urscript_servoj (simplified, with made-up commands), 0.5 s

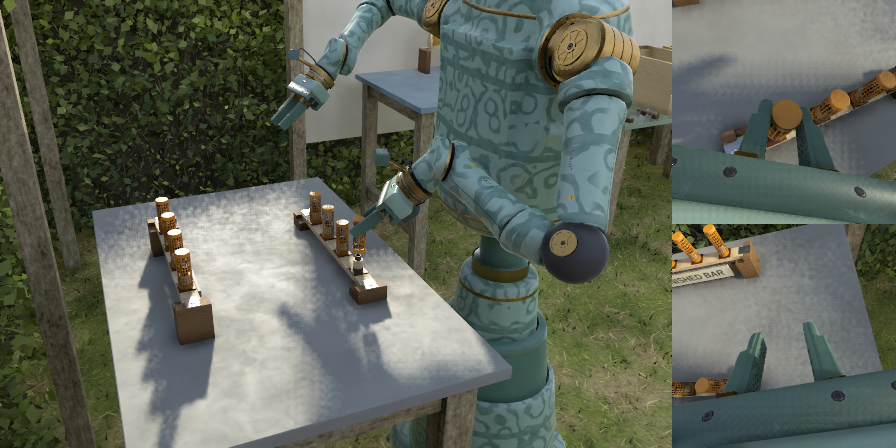R joints 34 95 -57 138 35 -44 -98, 410 -349 220, 75 13 -65, 16 -99 -1, 38. L joints 28 38 -68 135 28 -87 -104, 361 58 128, 63 -37 -68, -50 -87 1, 25. Torso joints 434. Base. Camera 740 1080 661, -28 -86 -44, -95 31 0
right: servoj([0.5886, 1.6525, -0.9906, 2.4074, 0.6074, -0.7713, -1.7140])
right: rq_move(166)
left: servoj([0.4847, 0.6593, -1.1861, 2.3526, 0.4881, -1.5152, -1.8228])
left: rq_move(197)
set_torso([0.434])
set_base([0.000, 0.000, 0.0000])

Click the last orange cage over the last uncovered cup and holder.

left: servoj([0.4608, 0.6630, -1.2209, 2.2786, 0.3936, -1.4085, -1.8368])
left: rq_move(220)
set_base([0.000, 0.000, 0.0001])
